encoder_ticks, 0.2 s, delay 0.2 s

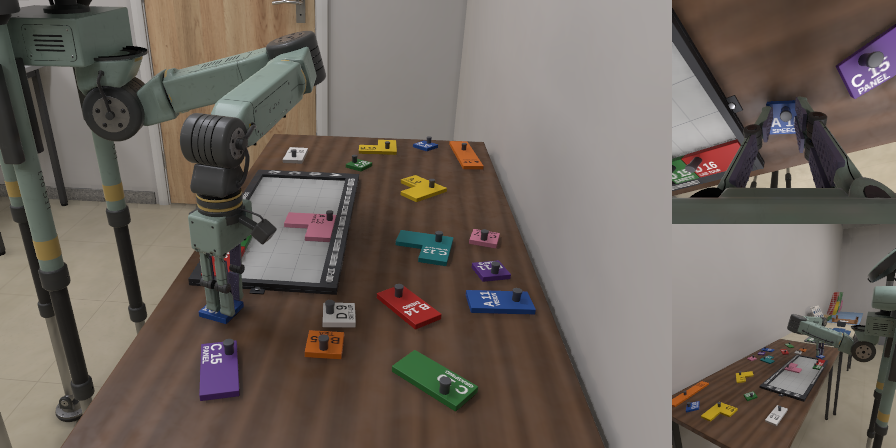R joints -9 105 92 113 76 82 -84, 524 -338 33, -1 0 -100, -34 -94 0, 28. Torso joints 547. Base. Camera 764 -1048 517, -9 89 -44, 99 11 1
1950,3244,3093,3337,2917,2986,1096,28,547,0,0,2048

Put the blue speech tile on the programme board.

1950,3244,3093,3337,2917,2987,1101,0,547,0,0,2048
